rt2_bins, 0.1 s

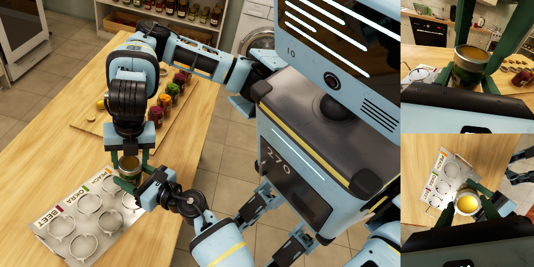R 470 -223 205, 0 0 -100, -94 34 0, 59. L 474 -232 154, 41 -90 -17, -91 -42 1, 60. Base. Camera 648 207 786, -48 -53 -70, -83 54 16

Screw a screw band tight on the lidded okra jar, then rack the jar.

0 128 128 128 128 128 86 141 128 128 128 128 128 128 132 128 128 128
